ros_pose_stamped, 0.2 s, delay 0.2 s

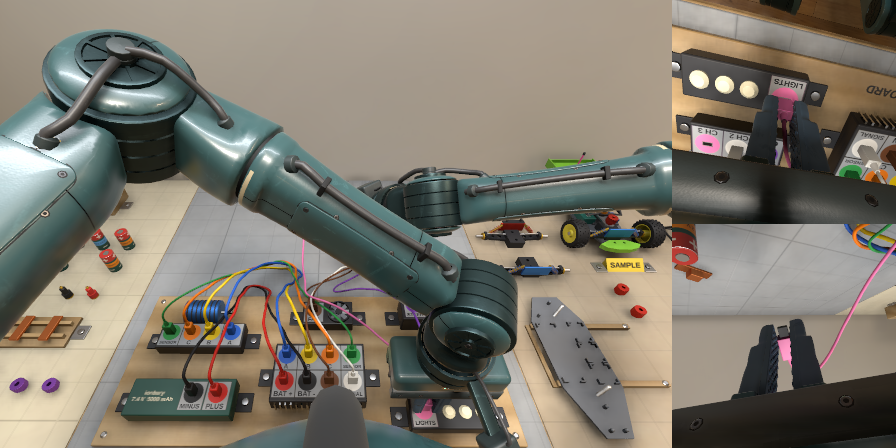R 528 -15 919, 61 46 -65, -60 80 0, 12. L 260 -112 856, 0 -1 -100, 1 100 -1, 12. Base. Head 0 43. Camera 112 0 1295, 73 0 -68, 0 -100 0
right_pose: {position: {x: 0.5278, y: -0.0147, z: 0.9191}, orientation: {x: -0.289, y: 0.860, z: 0.133, w: 0.400}}
right_gripper: {position: 0.0119}
left_pose: {position: {x: 0.2601, y: -0.1122, z: 0.8564}, orientation: {x: 0.006, y: 1.000, z: -0.004, w: 0.000}}
left_gripper: {position: 0.0119}
base: {forward: 0.0000, left: 0.0000, turn_left: 0.000}
head: {pan: 0.000, tilt: 0.752}

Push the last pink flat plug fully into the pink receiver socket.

right_pose: {position: {x: 0.5281, y: -0.0150, z: 0.9191}, orientation: {x: -0.288, y: 0.860, z: 0.133, w: 0.400}}
right_gripper: {position: 0.0000}
left_pose: {position: {x: 0.2602, y: -0.1122, z: 0.8433}, orientation: {x: 0.006, y: 1.000, z: -0.005, w: 0.000}}
left_gripper: {position: 0.0000}
base: {forward: 0.0000, left: 0.0001, turn_left: 0.000}
